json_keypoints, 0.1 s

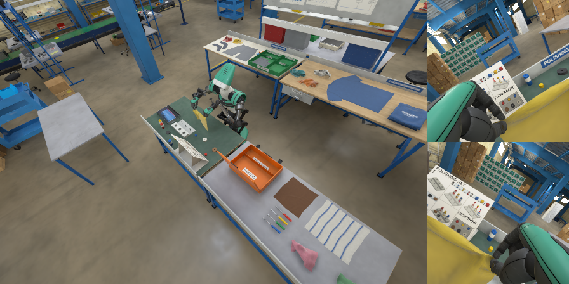R 496 -95 284, 35 20 -92, 93 8 37, 0, tips 16 42 122, 16 57 124, 7 45 62, -10 43 56, -22 41 51. L 502 99 287, 35 -20 -91, -93 6 -37, 0, tips 14 -35 124, 17 -49 124, 6 -45 62, -10 -43 56, -22 -42 51. Base. Camera 1284 1383 1656, -34 -53 -78, -75 65 -12
{"right": {"points": [454.5, -118.4, 394.3, 487.2, -95.3, 280.7, 505.7, -93.8, 288.1], "thumb": [16.3, 41.7, 122.1], "index": [16.2, 56.8, 123.7], "middle": [6.8, 44.7, 62.5], "ring": [-10.0, 43.1, 55.8], "little": [-21.8, 41.4, 50.7]}, "left": {"points": [459.9, 122.7, 396.5, 493.1, 99.5, 283.1, 511.7, 98.2, 290.6], "thumb": [14.0, -35.4, 123.9], "index": [17.0, -49.3, 124.5], "middle": [6.2, -45.1, 62.4], "ring": [-9.7, -42.6, 56.1], "little": [-21.7, -41.8, 51.2]}, "base": [0.0, 0.0, 0.000]}

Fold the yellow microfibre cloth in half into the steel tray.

{"right": {"points": [454.5, -121.1, 394.1, 487.2, -97.8, 280.6, 505.7, -96.3, 288.0], "thumb": [17.5, 54.5, 117.0], "index": [18.8, 42.8, 118.0], "middle": [6.8, 44.7, 62.9], "ring": [-10.1, 43.4, 55.6], "little": [-21.4, 41.4, 50.7]}, "left": {"points": [459.9, 120.5, 396.8, 493.1, 97.7, 283.4, 511.6, 96.4, 290.8], "thumb": [17.0, -55.0, 116.8], "index": [20.0, -32.9, 116.2], "middle": [6.2, -45.1, 62.8], "ring": [-9.9, -42.1, 56.4], "little": [-21.3, -41.8, 51.2]}, "base": [0.0, -15.9, 0.001]}
